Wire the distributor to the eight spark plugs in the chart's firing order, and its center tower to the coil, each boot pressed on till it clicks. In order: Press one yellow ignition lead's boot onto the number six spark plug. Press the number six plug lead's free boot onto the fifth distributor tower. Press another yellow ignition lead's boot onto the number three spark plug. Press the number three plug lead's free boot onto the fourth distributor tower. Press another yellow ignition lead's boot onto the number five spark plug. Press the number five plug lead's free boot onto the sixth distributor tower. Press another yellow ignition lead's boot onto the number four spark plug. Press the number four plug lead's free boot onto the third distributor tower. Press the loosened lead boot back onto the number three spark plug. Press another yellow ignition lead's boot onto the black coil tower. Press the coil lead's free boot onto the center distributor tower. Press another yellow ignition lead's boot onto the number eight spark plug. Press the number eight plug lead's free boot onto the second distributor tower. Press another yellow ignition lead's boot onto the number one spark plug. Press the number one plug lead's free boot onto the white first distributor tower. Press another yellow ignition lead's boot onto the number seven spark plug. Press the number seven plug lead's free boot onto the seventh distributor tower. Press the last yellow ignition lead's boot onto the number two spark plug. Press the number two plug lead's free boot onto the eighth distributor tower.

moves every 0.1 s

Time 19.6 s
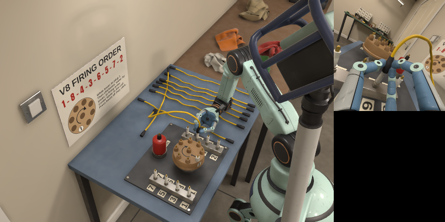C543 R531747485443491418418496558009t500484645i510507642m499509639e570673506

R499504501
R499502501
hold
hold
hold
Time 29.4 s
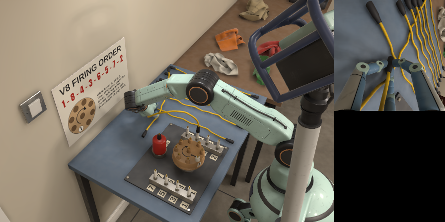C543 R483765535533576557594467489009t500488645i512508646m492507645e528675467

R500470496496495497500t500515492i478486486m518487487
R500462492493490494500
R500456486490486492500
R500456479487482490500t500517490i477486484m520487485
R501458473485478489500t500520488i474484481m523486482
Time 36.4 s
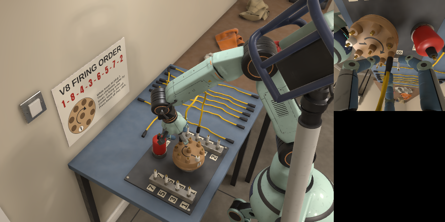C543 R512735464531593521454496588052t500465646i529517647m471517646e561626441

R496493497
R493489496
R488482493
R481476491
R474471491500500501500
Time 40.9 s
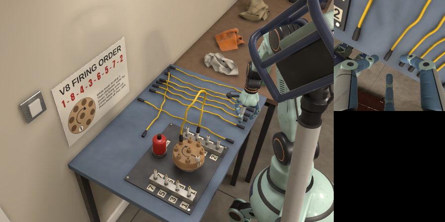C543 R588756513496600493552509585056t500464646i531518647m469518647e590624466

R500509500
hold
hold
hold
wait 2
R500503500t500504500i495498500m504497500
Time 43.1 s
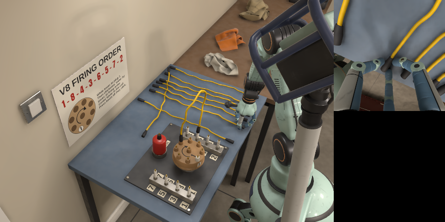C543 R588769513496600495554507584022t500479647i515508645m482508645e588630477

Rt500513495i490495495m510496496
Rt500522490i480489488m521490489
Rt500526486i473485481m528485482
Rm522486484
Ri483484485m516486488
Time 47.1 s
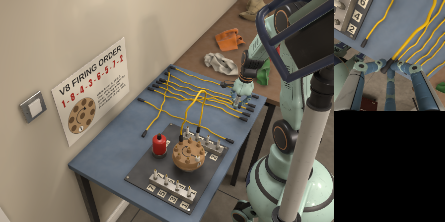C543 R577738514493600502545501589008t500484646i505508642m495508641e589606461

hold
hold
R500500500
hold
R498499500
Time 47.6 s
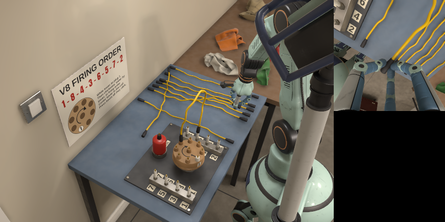C543 R577738514493600502545501589008t500484646i505508642m495508641e588607461

R494496501501499501500
R487492502502499503500
R477487502503499505500
R468483503504500507500t500524485i484484486
R460479504504503509500
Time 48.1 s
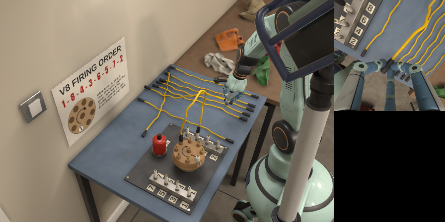C543 R565732515484598508545500589008t500484646i505508642m495508641e588605456

R455476504504505511500
R453477504503508513500
R452478504502510514500
R451479503502510514500i485483486m513486488
R451481501501510514500
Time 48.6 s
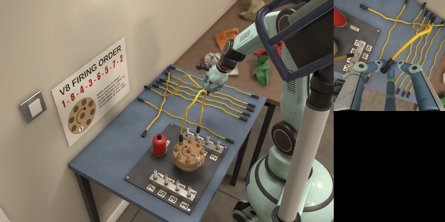C543 R538720518465592517558507581008t500484646i505508642m494508641e587603450

R451483501501510513500
R450484500500510513500
R449485498500510513500
R448487496500510512500
R448491492501509511500
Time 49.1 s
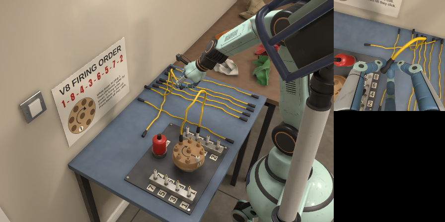C543 R510712518450582527570521569008t500484646i505508642m494507641e583604449

R448494488502509510500
R450495484501509509500
R454494480500509508500
R457495476500510508500
R460495473500510507500t500525484m512486489
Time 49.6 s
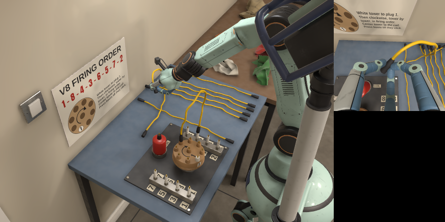C543 R485710508444574538577531555008t500484646i505508642m494507641e575606449

R463495469499510507500
R465495466498510506500
R469497463498510505500
R475500461498510505500
R479500459498509505500i486482487
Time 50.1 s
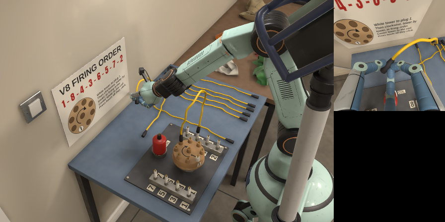C543 R468708489445569547583541538008t500484646i505508642m494507641e566609443

R486502455498509503500
R497505451499510500500
R508506449502511497500
R515507449504511496500
R518508449506511495500
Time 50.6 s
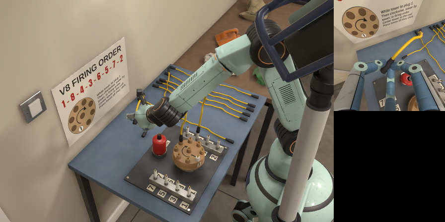C543 R469711465455569557589539524008t500484646i505508642m494507641e561610433

R520509450508511493500
R521510451510512493500
R523511452513512492500
R525512454516512491500
R527514454519514491500
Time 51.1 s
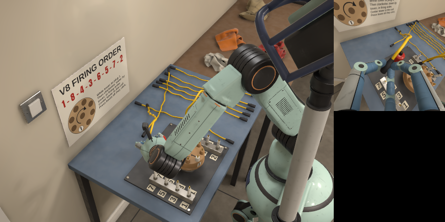C543 R483716436481556581597521508008t500484646i505508642m494507641e550618416

R527515456521514491500t500526483i486482486m511486490
R528517459523514491500
R529520465524514490500
R529524472524512489500
R527527479522509489500
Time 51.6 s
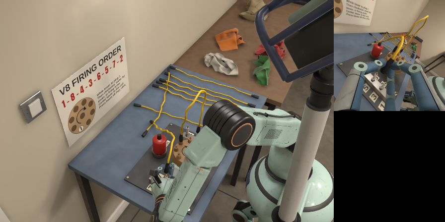C543 R499725416510518598599503490008t500484646i505508642m494507641e534643391

R524528489518506490500
R521527499514503491500
R515524508508501493500
R509520512504501496500
R505515512502501498500
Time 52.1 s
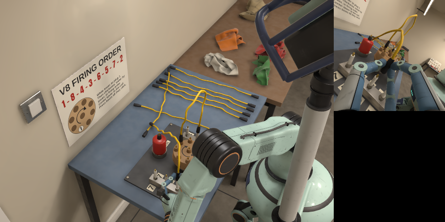C543 R507738418515498599599493485008t500484646i505508642m494507641e528662383

R502511510
R501507507
R501504505i487482487m510486491
hold
hold
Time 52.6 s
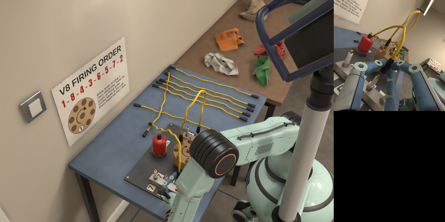C543 R508740421515498599599493485008t500484646i505508642m494507641e526664385

hold
hold
hold
hold
hold
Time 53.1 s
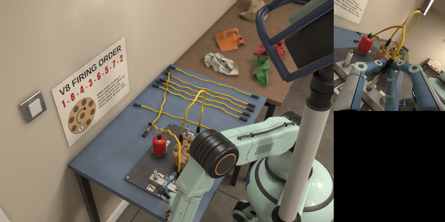C543 R508740421515498599599493485008t500484646i505508642m494507641e526664385

hold
hold
hold
hold
Rm509486492
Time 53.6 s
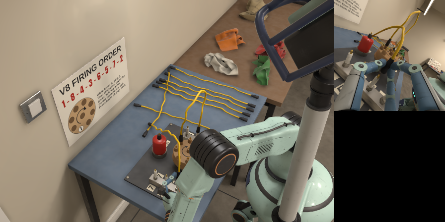C543 R508740421515498599599493485008t500484646i505508642m494507641e526664385

hold
hold
hold
hold
hold
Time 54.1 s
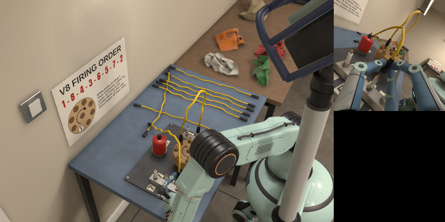C543 R508740421515498599599493485008t500484646i505508642m494508641e526664385

hold
hold
hold
hold
hold
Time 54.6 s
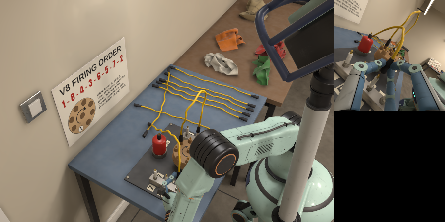C543 R508740421515498599599493485008t500484646i505508642m494508641e526664385

hold
Rt500527482i488481487m508486492
hold
R499502499502500499500
R498504498505500499500
R497505498506500499500
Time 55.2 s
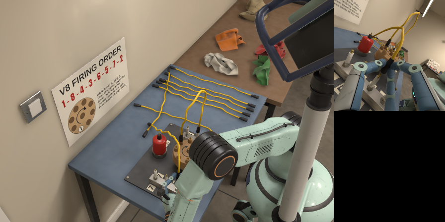C543 R508741420515494599598492485008t500484646i505508642m494508641e526667384

R497504498505500498500
R499504500504500499500
R500505501
R501504502
R502503503
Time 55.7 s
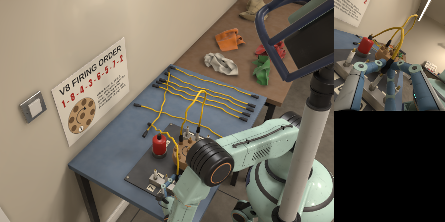C543 R507743420515489598598492484008t500484646i505508642m494508641e524672383

R502503503
R501503502
R501503500
R500504500
R499506500m507485493
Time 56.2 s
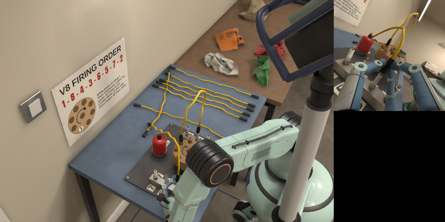C543 R507745421515489598598492484008t500484645i506508642m495508641e524673383

R499508500
R500510500
R500512500
Ri486482487m505485494
R500507501499500499500t500523486i480486484m513487487
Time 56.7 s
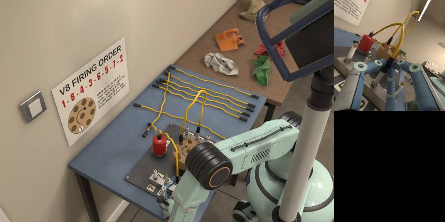C543 R507747420515488598598493484008t500484646i508507642m497508641e524676383

R500505501
R500503501
hold
hold
hold
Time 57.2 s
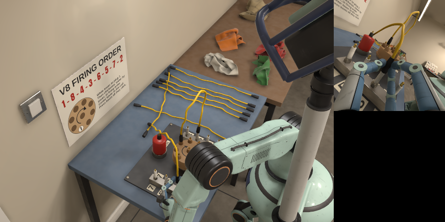C543 R507747421515488598598492484008t500484645i508508642m497508640e524676383

R500500500
R500497500
hold
R500498500i483485486
hold
hold
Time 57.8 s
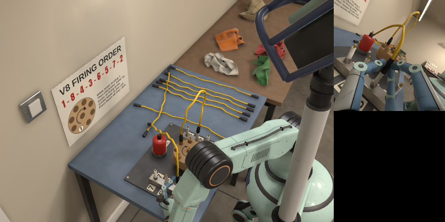C543 R507746420515489598598491484008t500484645i506508642m495508641e524675383

R500500501t500518490i487489490m512490490
R500502501t500506497i495496497m504496497
Rt500499500i501500500m499500500
Rt500497500i502501500m497501500
Rt500495500i504502500m495502501
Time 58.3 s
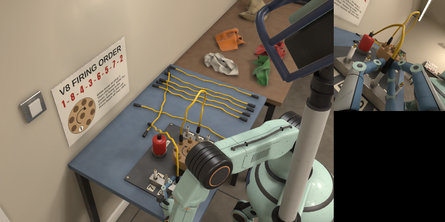C543 R507747421515489598598491484012t500481646i508509642m494509641e524675383

R500501500t500485500i516507503m483506504
R500500499i521508504m480507505
R500500496t500491501i518506504m482506505
R499500492499500500500i509502502
R498500488498500500500
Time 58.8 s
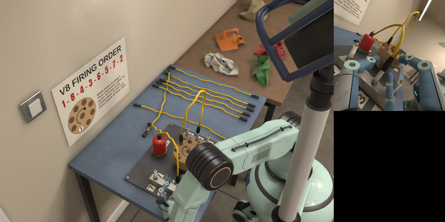C543 R507747418515490598598491484049t500467647i528516646m473516647e524675382

R496499482495498499500
R492497477491497499500m499500500
R487492475485496499500
R482487478480495498500
R475482488475495498500
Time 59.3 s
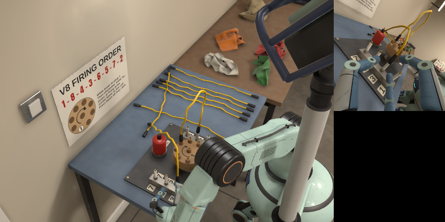C543 R499743406508516598599486494049t500468647i528516647m472517647e530665379

R470477500472495498500
R468474512471495498500
R466473521472494498500
R466473528475493498500
R468474534477492498500
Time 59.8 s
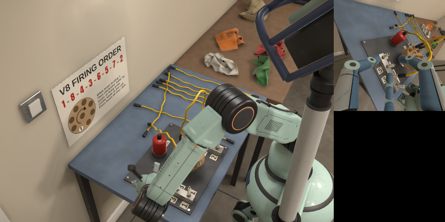C543 R483732415501559581598484511049t500468647i528516647m472517647e536636399

R471477538481491498500
R474479541484490498500
R477482544487489498500
R481485547490488497500
R485489549493487496500
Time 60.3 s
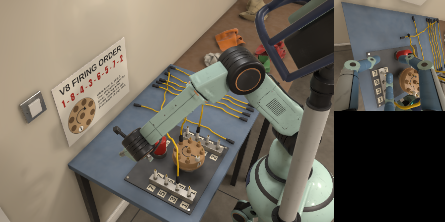C543 R469721440490581558592485537049t500468647i528516647m472517647e543622420

R487492550495487496500
R491496551498487495500
R494500552499487493500
R497504551500490493500
R500508551501493493500
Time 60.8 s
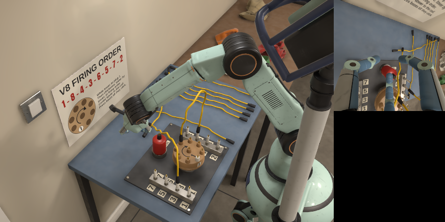C543 R466721469488584552579476556049t500468647i528516647m472517647e545620434

R503514549501498494500
R504520546501502495500
R506526542501505495500
R508531538501507496500
R510536532501506495500
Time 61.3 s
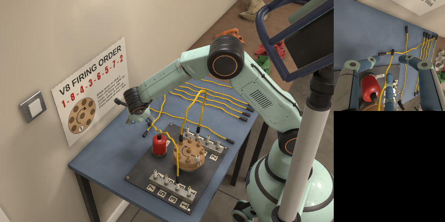C543 R470735492500585553580468551049t500468647i528516647m472517647e538628445

R511540527500505495500
R510540521500504495500
R509536517500503496500
R507529513500501497500
R504523510
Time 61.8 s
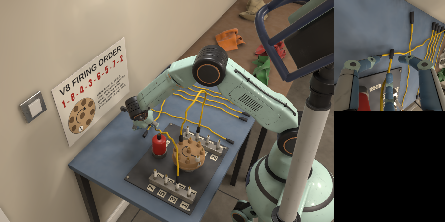C543 R475753502510584553580462546049t500468647i528516647m472517647e529641452

R502514507500500500500
R502508504
R501503502
hold
hold
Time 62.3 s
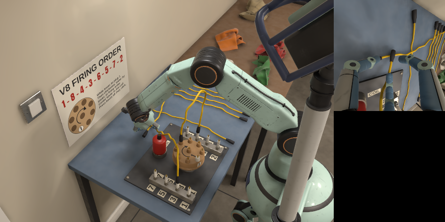C543 R475757504510585553580462546049t500468647i528516647m472517647e528644454

hold
hold
R501502502500499501500t500506500i491495500m509495500
R503505505500497502500
R506508509501494504500t500506500i496498500m505497500
R508510512501492506500t500506500i497498500m504498500
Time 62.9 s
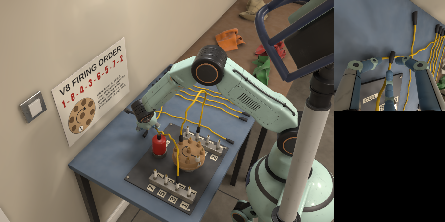C543 R477760507503584554578465551035t500474647i521512647m479513647e529643455

R508511512501492506500t500506498i493496497m507496497
R506512511501494505500t500503500i498499500m502499500
R503512510500496503500t500506498i492496497m508495497
R501512509t500499501i502501502m497501502
R499509506i502501501
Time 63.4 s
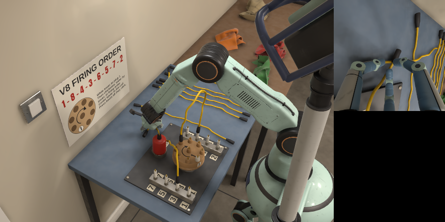C543 R479766512494584554576469557023t500479646i516510646m484509645e531643459

R499506504t500497501m494503502
R500504502m496503501
Rm496503501
hold
Rm496502502
